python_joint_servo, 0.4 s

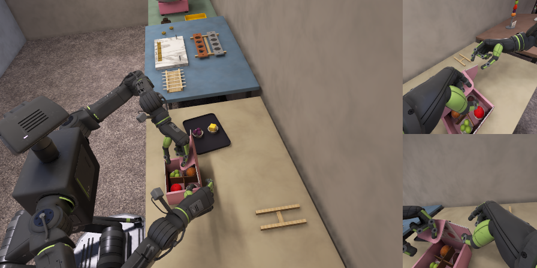R joints 90 73 -78 113 106 -27 49, 502 -168 181, 10 87 -49, 98 1 22, 23, tips 15 21 124, 15 74 125, 6 44 74, -10 40 66, -21 39 59. L joints 107 27 -78 103 93 -64 64, 435 -63 188, -20 -41 -89, -90 44 0, 22, tips 15 -20 124, 15 -72 125, 6 -43 74, -10 -40 66, -21 -39 59. Torso joints 221. Base. Camera 481 -704 923, 6 72 -69, 98 -16 -8
right.servo_j([1.569, 1.273, -1.356, 1.979, 1.851, -0.466, 0.863])
right.gripper.move(0.023)
right.move_thumb(0.015, 0.021, 0.124)
right.move_index(0.015, 0.074, 0.125)
right.move_middle(0.006, 0.044, 0.074)
right.move_ring(-0.010, 0.040, 0.066)
right.move_little(-0.021, 0.039, 0.059)
left.servo_j([1.872, 0.478, -1.357, 1.790, 1.618, -1.122, 1.125])
left.gripper.move(0.022)
left.move_thumb(0.015, -0.020, 0.124)
left.move_index(0.015, -0.072, 0.125)
left.move_middle(0.006, -0.043, 0.074)
left.move_ring(-0.010, -0.040, 0.066)
left.move_little(-0.021, -0.039, 0.059)
torso.move(0.221)
base.move(0.000, 0.000, 0.000)

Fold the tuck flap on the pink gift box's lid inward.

right.servo_j([1.497, 1.210, -1.331, 1.846, 2.162, -0.600, 0.561])
right.move_thumb(0.015, 0.020, 0.124)
right.move_ring(-0.010, 0.041, 0.066)
right.move_little(-0.021, 0.039, 0.060)
left.servo_j([1.864, 0.529, -1.390, 2.028, 1.466, -1.040, 1.495])
left.gripper.move(0.024)
left.move_index(0.015, -0.075, 0.125)
torso.move(0.222)
